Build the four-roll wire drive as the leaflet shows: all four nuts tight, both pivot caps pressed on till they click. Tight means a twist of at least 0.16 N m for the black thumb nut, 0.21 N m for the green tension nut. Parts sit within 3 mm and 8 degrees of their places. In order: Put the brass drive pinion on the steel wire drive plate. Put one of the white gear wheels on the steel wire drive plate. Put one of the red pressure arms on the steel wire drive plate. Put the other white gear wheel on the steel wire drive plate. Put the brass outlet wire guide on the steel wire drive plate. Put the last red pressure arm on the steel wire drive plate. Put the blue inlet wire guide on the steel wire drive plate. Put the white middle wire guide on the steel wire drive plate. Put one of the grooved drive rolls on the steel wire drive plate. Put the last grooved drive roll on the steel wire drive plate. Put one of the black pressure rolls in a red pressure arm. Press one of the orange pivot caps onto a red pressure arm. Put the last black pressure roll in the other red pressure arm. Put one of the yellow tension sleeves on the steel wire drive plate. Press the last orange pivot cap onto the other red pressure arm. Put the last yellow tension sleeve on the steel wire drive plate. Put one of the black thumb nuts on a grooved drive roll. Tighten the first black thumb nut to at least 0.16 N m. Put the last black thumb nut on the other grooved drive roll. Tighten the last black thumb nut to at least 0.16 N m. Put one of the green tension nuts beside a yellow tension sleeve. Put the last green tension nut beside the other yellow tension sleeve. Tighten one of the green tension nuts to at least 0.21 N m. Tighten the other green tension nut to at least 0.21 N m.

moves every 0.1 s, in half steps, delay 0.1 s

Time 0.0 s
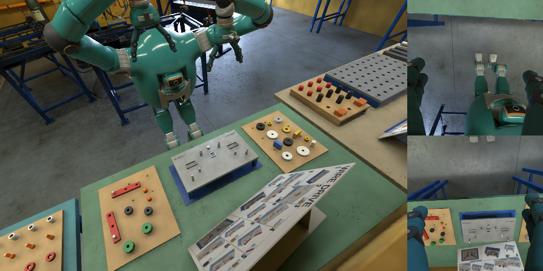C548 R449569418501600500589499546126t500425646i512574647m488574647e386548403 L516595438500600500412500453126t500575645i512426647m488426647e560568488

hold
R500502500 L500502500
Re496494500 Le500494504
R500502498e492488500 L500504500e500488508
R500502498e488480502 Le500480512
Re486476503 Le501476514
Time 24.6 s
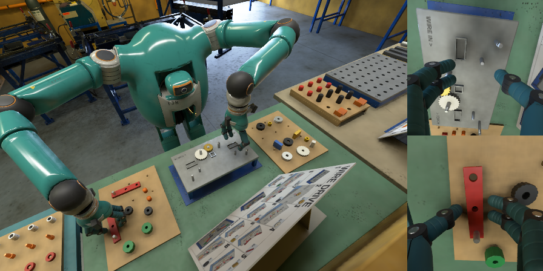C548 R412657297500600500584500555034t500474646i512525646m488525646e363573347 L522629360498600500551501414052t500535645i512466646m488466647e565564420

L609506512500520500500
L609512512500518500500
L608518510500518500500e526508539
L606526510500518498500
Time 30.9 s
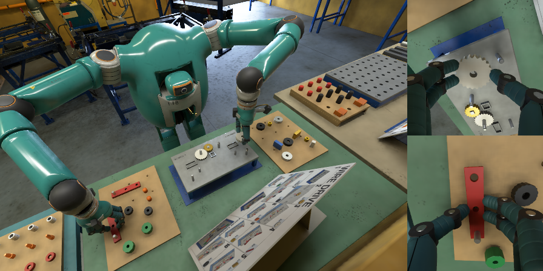C548 R412657297500600500584500555017t500484645i512518646m488518646e363573347 L525630366500600500504500400040t500528645i512471647m488471647e570564426

L404502498500504500500
L430508499
L456514500
L482510499
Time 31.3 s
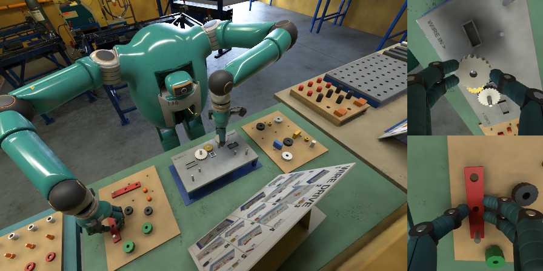C548 R412657297500600500584500555017t500484645i512518646m488518646e363573347 L508631366500600500501500400040t500528645i512471647m488471647e562564416

L496504500
hold
L500500500
hold
L500508500
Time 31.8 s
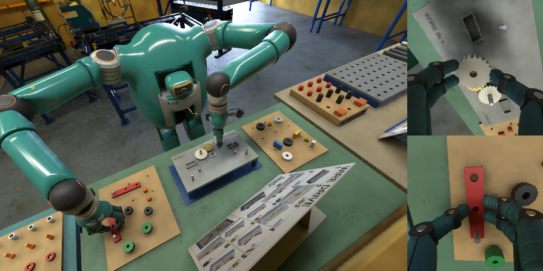C548 R412657297500600500584500555017t500484645i512518646m488518646e363573347 L506632366500600500502500400040t500528645i512471647m488471647e560565415

L500516500502500502500
L500522500
L500522498
L500524498
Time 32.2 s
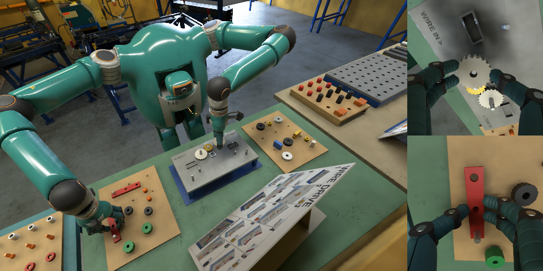C548 R412657297500600500584500555017t500484645i512518646m488518646e363573347 L506636366499600501502501400040t500528645i512471647m488471647e560567414

L500528500
L500528502
L500524500
L500514500
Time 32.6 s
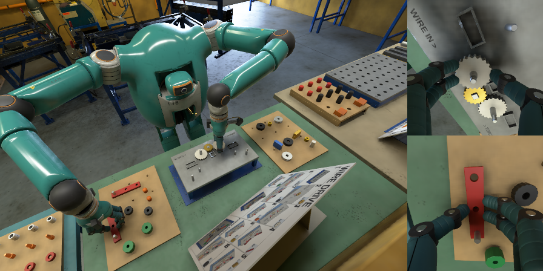C548 R412657297500600500584500555017t500484645i512518646m488518646e363573347 L506642366499600501502501400040t500528645i512471647m488471647e560570414

hold
hold
R500478500t500512496i500489496m500489496 Lt500494499i500505499m500505499
R504452502500502500500 L500500500t500499500i500500501m500500501
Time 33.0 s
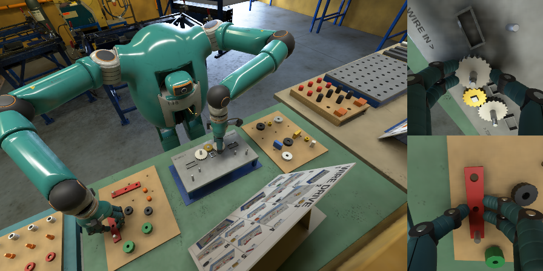C548 R412657297500600500584500555017t500484645i512518646m488518646e363573347 L506643366499600501502501400040t500528645i512471647m488471647e560571414

R520432509498512500500 Lt500502500i500498500m500498500
R539428522500524502500e508464502 L500498500t500503500i500497500m500498500
R561440536500538502500e522468495 L500478500t500504500i500496500m500496500
R582458545500548500500e532480489 L504456502i500496500m500496500
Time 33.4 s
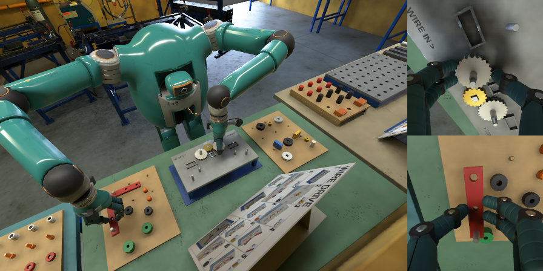C548 R418643300500600499590501544017t500483646i512517646m488517646e363568348 L506642366499600502502502400046t500531645i512468647m488468647e560571414

R590470550500552500500e541486484 L522442505500496500500t500503500i500498500m500498500
R590474550502554500500e547488482 L547444514500490500500t500502500
R590470550500554500500e551486482 L575462519500484500500t500502500
R590470550500556500500e555484484 L595486526500480500500
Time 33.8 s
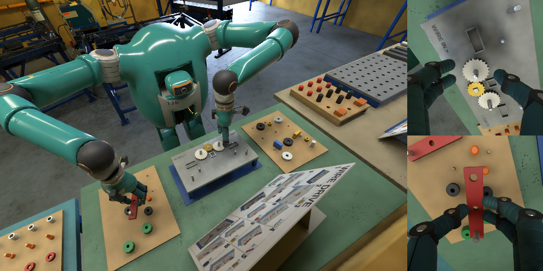C548 R437636311500600500600500506017t500483646i512517646m488517646e371564345 L512630368499600501506501400052t500534645i512465647m488466647e563565418

R590474550500556500500e561486483 L603500528500478500500
R590476550500554500500e566486487 L603500528500478498500
R590484552502554500500e572490487 L601508528502480498500
R592486552500556500500e576488491 L603510526500480498500
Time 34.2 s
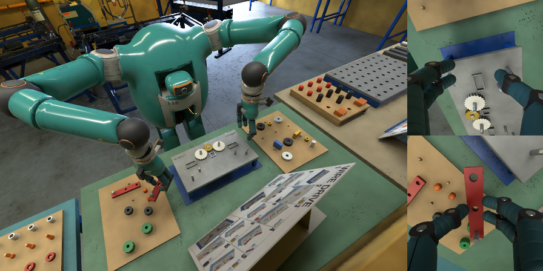C548 R457631322499600500594501466017t500483646i512517646m488517646e384561341 L534630374499600501522501403052t500535645i512465647m488466647e574564433

R590496552500556500500e580494495 L603518528500478500500
R592496550500554500500e582494501 L601518528498478500500
R592498550500554498500e586494504 L599522528500478500500
R592502552500554500500e588496506 L599528526500478500500
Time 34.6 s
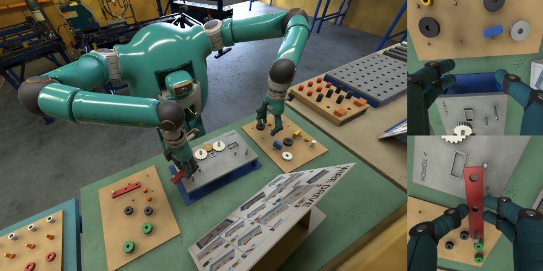C548 R477629333499600500573501432017t500483646i512517646m488517646e402559340 L557633380499600500538500407053t500535645i512465647m488466647e581564447

R592502550500554500500e591498512 L601526526500478498500
R592500552500554500500e591498520 L601526526500478498500
R592498552500554498500e589496528 L597524526498480500500
R590500552500554500500 L591526526500480500500
